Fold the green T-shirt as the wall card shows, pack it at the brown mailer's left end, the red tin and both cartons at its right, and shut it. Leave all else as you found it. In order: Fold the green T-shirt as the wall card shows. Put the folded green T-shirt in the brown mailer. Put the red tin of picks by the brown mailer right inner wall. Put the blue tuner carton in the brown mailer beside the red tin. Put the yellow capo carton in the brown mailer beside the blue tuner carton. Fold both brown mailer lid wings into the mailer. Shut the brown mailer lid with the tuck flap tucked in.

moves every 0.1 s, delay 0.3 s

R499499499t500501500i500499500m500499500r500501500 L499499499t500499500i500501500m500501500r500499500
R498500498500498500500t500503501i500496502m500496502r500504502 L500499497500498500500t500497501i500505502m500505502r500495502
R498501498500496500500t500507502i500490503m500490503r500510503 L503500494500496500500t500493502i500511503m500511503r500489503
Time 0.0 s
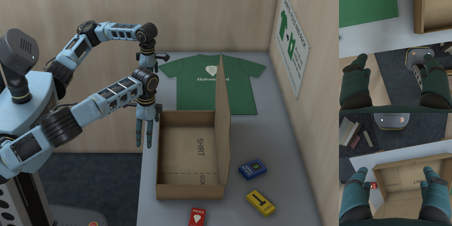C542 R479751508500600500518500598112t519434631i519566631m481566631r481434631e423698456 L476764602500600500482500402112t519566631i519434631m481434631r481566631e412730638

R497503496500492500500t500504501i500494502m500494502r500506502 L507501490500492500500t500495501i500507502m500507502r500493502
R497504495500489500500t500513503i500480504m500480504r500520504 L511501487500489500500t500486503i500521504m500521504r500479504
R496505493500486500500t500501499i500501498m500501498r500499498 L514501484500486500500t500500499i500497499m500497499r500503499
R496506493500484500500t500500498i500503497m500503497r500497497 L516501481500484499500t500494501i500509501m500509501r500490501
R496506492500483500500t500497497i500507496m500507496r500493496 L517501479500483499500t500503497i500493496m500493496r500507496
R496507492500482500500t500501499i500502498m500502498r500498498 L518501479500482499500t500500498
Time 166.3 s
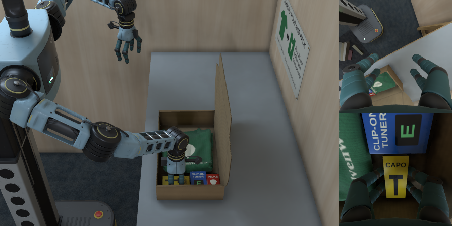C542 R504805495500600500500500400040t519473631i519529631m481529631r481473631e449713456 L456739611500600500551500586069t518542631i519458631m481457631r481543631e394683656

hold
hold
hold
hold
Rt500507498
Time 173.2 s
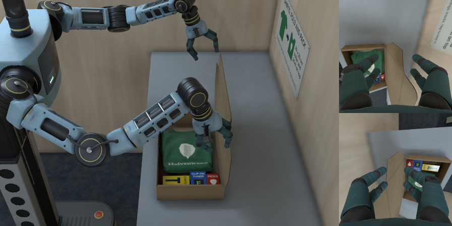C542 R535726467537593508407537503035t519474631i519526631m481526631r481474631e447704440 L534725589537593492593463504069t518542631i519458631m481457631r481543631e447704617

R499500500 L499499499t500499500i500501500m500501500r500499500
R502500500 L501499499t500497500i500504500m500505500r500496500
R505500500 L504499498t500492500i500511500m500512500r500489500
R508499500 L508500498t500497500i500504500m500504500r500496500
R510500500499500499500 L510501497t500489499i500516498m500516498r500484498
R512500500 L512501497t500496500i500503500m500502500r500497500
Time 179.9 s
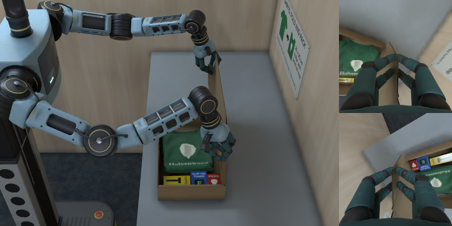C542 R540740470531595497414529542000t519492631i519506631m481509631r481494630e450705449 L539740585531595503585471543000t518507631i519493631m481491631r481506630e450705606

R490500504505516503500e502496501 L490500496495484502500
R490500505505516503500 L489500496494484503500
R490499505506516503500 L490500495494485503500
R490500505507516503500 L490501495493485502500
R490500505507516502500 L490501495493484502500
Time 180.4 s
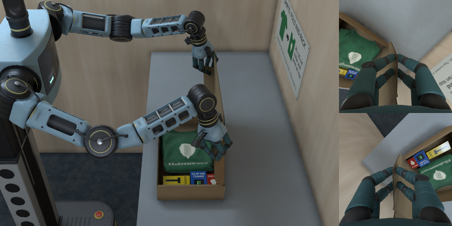C542 R536741471526596496425523562000t519492631i519506631m481509631r481494630e450706450 L536741584526596504574477563000t518507631i519493631m481491631r481505630e450706605

R490500505507516502500 L490501495492484502500
R490500506508516501500 L490501495492484502500
R489501506509516501500r500512494 L490501494491484501500
R489501506509516501500 L490502494491484500500
R490501506509517500500 L490502494490483499500e496506508
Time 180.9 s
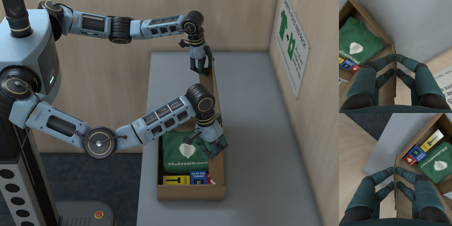C542 R533741473522597500443513581000t519493630i519506631m481509631r481494630e449708449 L532741582522598500557488581000t518506631i519493631m481491631r481506630e449708605

R490501507510518500500e495508495 L490502493490482499500e494505510
R490502508511520499500e493508492 L490502493489480499500e493507510
R489502509512521499500e492509491 L490503492488479499500
R489502509513522498500e490514493 L490502492488478498500
R490502509513521498500 L490503492488479497500i500516492m500517491r500488494
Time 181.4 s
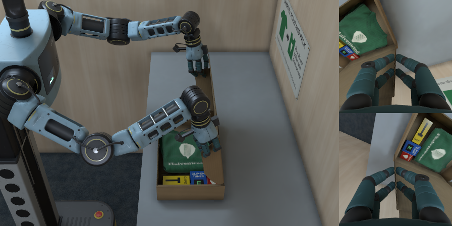C542 R529742475523597506462503593000t519493630i519507631m481508631r481494630e447711448 L529742580523597493537498593000t518506630i519492631m481491631r481506630e447711608

R490502508513520497500 L490503493488480496500
R490503507512518496500 L491503493488482495500
R490503506512515495500 L491503494488485495500
R490503505511512494500 L491503495489488495500
R492503504509508495500 L492503497491493495500
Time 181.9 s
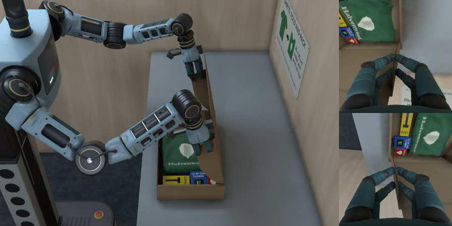C542 R526743478529595515492487599000t519493630i519507631m481508631r481494630e443717444 L526743576529595485507513599000t518506630i519492631m481491631r481505630e443717611

R493502502506504496500i500485492m500483491 L493503498494496495500
Lt501491496r500489494
R497500501
L498500500
hold
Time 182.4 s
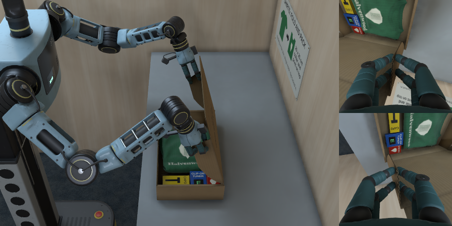C542 R523744480537590522504474597000t519494630i519507631m481508631r481494630e437723442 L523745575537590478495526596000t518505630i519492631m481491631r481505630e437724614

hold
R497501501502499497500 L496501500498500498500
R494503501504499495500 L493503500497501496500
R489506501506498492500 L489506500494501492500
R485509500508498490500 L485509500493502489500t500492497i500517491m500518491r500489495
R482512500509497487500t500508498i500484492 L482511500491503487500
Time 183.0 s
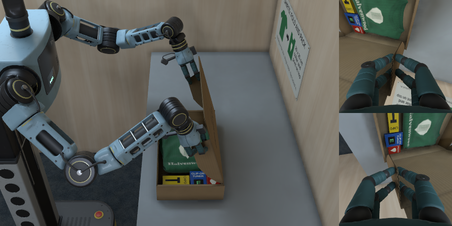C542 R523745480539589524504473596000t519494629i519507631m481508631r481494630e436724441 L522745574539589476496527596000t519505630i519492631m481491631r481506630e436725614

R481514500509496486500 L480513500492503486500
R481515500508496485500 L480515500493503485500
R481516500506497486500 L481515500494503485500
R482516500504498486500 L482515500496503486500
R483515500502498487500 L484515500497502487500
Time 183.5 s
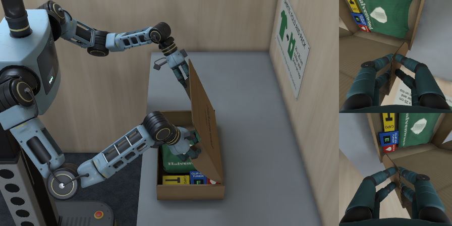C542 R517749480551579534495463593000t519495630i519508631m481508631r481494630e424731435 L516749574551579466504537593000t519505630i519491631m481491631r481506630e424731620

R485516500501499488500 L485515500499501488500
R486516500501499488500 L486515499500500488500
R487516500501499489500t500506497i500482490m500482490r500511495 L487515499500500489500
R488516500500499489500 L488514499500500489500
R489516500500499489500 L489514500500501490500t500493498i500519490m500518490
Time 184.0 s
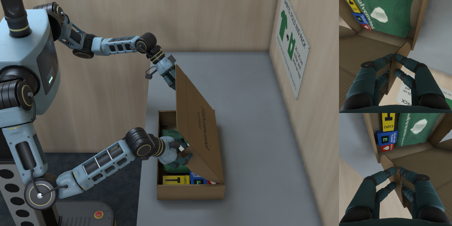C542 R510755480564566539485461591000t519495630i519509632m481509631r481495630e405737431 L509755575565566461514539591000t519505630i519491631m481491631r481506630e405738625

R489516500499499489500 L489515500501501489500
R489517500499499489500 L490516500501501489500
R489517500499499489500 L489516500501501489500
R490517500500499489500 L490516500501501489500
R490517500499499489500 L490516500501501489500r500490496
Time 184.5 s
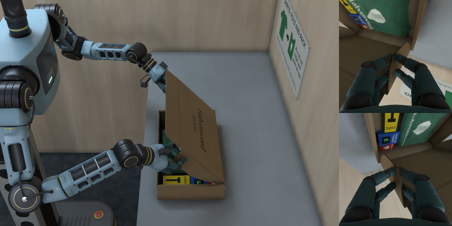C542 R505761480573555539478464591000t519495629i519509631m481509631r481495630e394739430 L505761575574556461521536591000t518505630i519491631m481491631r481506630e394740625

R491518499499498489500 L491516500502502489500
R491518499498498489500t500506498r500510496 L491517500502502489500
R492519499497498489500 L492517500503502489500i500519489m500519489
R492518499497498489500 L492516500503502490500
R493516499497498491500 L493514500502502491500
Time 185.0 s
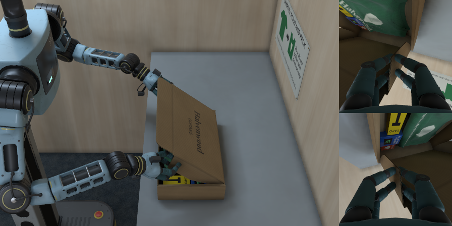C542 R502767480580545540472469591000t519495629i519509631m481509631r481495630e387740431 L501767575580546461527531591000t518505630i519491632m481491631r481506630e387740625

R495512499498498493500 L494510500502502493500e493500498
R496508500499499496500 L496506500
hold
R499502500 L499500500500500499500
Rt500506498i500481490m500481489r500510496
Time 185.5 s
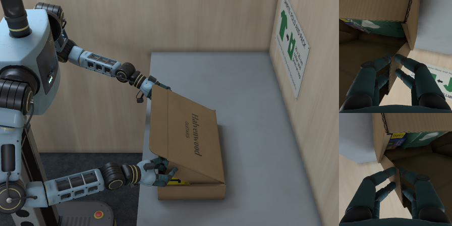C542 R499773479584536540466477591000t519494630i519509631m481509631r481494630e383739430 L499773575584537460533523592000t518505630i519491631m481492631r481506630e382740624

hold
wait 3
L501499499i501520488r501490496
hold
hold
hold
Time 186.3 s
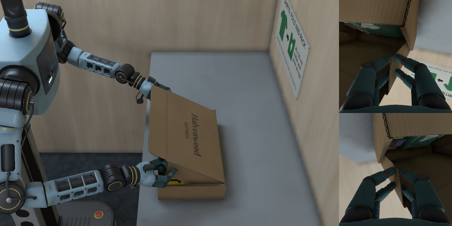C542 R499774479584536540466477591000t519494630i519508631m481509631r481494630e382739430 L499774575585536461533523592000t518505631i519491631m481492631r481506630e381741623

hold
Rt500503499i500490495m500490495r500505498
Rt500501500i500499500m500501500r500501500
Rt500498500i500502500m500502500r500498500
R499500500t500495500i500504500m500504500r500495500
Rt500495500i500504499m500503499r500495500
Rt500496500
R500500500m500502500
Rt500499500 Li501520488r501491496
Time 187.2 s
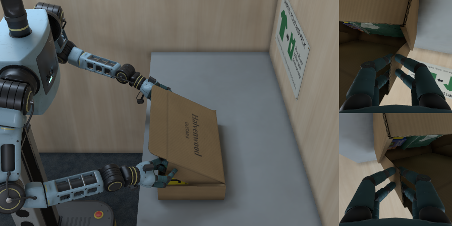C542 R499774479584536540466477591004t519491630i519511632m481512632r481491630e383739430 L499774575585536461533523592000t518505631i519491631m481492631r481506630e382741623

Rt500494501i500504500m500504500r500495501
R499500499t500493501i500503500r500495501
Rt500493501r500495501
R499499498t500498501m500501500
Rt500501500
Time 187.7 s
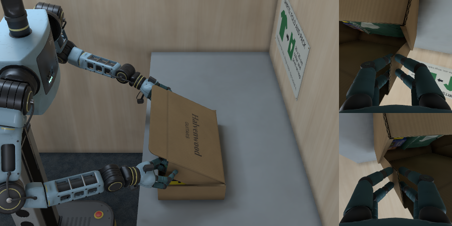C542 R499774479584536540466477591011t519487630i519515631m481514631r481488630e383739430 L499774575585536461533523592000t518505631i519491631m481492631r481506630e382741623

hold
Rr500499500
hold
hold
hold
hold
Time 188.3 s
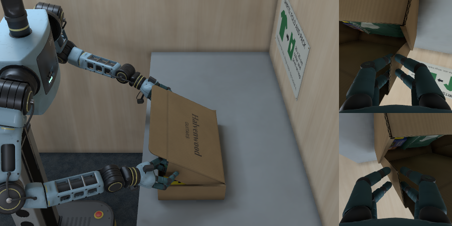C542 R499774479584536540466477591018t519483631i519517631m481517631r481483631e383739429 L499774575585536461533523592000t518505631i519491631m481492631r481506630e382741623

R500500500
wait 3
R494497499
R488494499i500501500m500501500r500499500
R481490499
R477488499t500499500
R476487499501500500500
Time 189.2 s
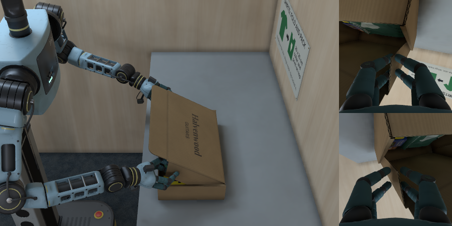C542 R499774479584536540466477591018t519483631i519517631m481517631r481483631e383739430 L499774575585536461533523592000t518505631i519491631m481492631r481506630e382741623

R478488499502501502500
R482490498506501506500
R485492497509501510500i500501500m500501500r500499500
R488494496512501512500
R489496495513502514500
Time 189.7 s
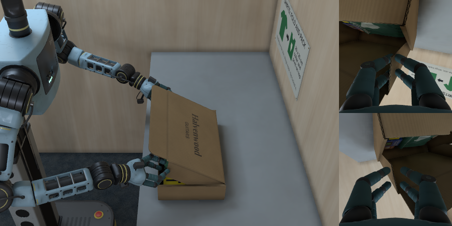C542 R491769478584536541466476591020t519482631i519518631m481518631r481482631e374737429 L499774575585536461533523592000t518505631i519491631m481492631r481506630e382741623

R490496494513502514500
R490496493513502514500t500499500
R491497492513502514500
R492497492513502514500
R493497492514502514500
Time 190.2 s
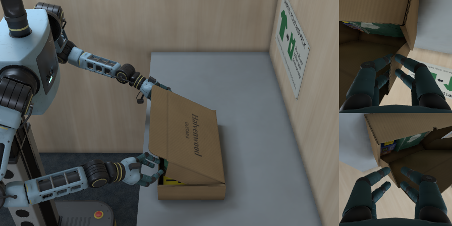C542 R485767477578543545474457586021t519482631i519519631m481519631r481481631e371733425 L499774575585536461533523592000t518505631i519491631m481492631r481506630e382741623

R494497492513501514500i500501500m500501500r500499500
R495497492513502514500
R495497493513502514500
R495497494513502514500
R496496495514501514500t500499500r500499500
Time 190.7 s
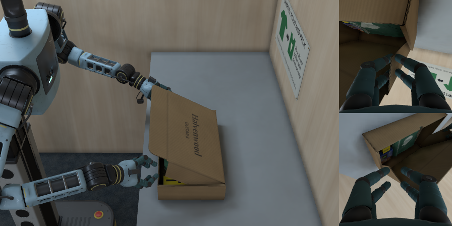C542 R482766473570549553489435575022t519481631i519519631m481519631r481481631e373726418 L499774575585536461533523592000t518505631i519491631m481492631r481506630e382741623

R497495496514501514500
R498494497514502514500t500498500i500501500m500501500r500499500
R499493498514501513500t500499500
R499490499515501511500t500499500i500502500m500502500r500499500
R499486499517501509500t500499500r500499500
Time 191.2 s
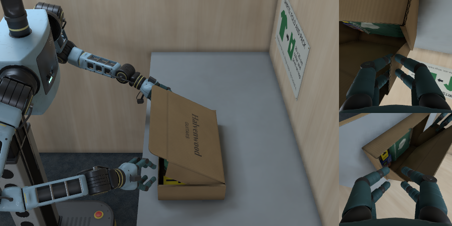C542 R480765471562551560504422562023t519480631i519520631m481520631r481480631e375724416 L499774575585536461533523592000t518505631i519491631m481492631r481506630e382741623

R498483499517501509500r500498500
R498481500517501509500t500499500
R499481500517500509500t500499500i500501500m500501500
R499482500518500509500t500499500
R500484500517501509500t500499500i500501500m500501500r500499500
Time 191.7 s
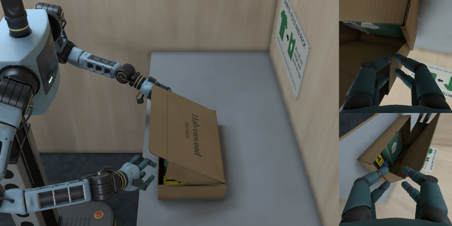C542 R480760471555545570518412543027t519479631i519521631m481521631r481479631e376725416 L499774575585536461533523592000t518505631i519491631m481492631r481506630e382741623

R500487501516501510500
R500491503514502512500
R500494507513502514500
R501496511511503515500
R502497514509502513500
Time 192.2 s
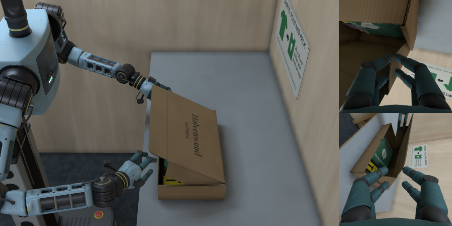C542 R480753471550533580533407518029t519477631i519522631m481523632r481477631e377726417 L499774575585536461533523592000t518505631i519491631m481492631r481506630e382741623

R503499515507502510500t500501500m500499500r500501500
R504501515504501506500
R505502514
R504502510
hold
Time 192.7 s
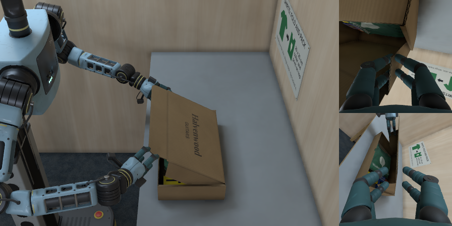C542 R481751476547530583549413504029t519477631i519523631m481523632r481477631e380726416 L499774575585536461533523592000t518505631i519491631m481492631r481506630e382741623

hold
hold
R500500502t500501500i500497499m500498499r500502499
R501501504i500499500r500501500
R503502507t500504499i500493498m500493498r500506498
R505503510500500501500t500504500i500495500m500496500r500504500
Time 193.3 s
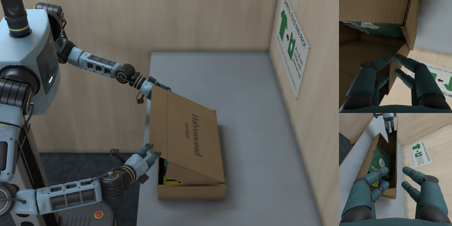C542 R483752479546530583551414502028t519478631i519523631m481522631r481478631e383727417 L499774575585536461533523592000t518505631i519491631m481492631r481506630e382741623

R506503512t500504500r500504500
R506503513t500502499i500497499m500497499r500504499
R505502511t500503500i500498500m500498500r500503500
R503502508t500503499i500495499m500496499r500504499
R502501504t500506498i500490497m500491497r500509497
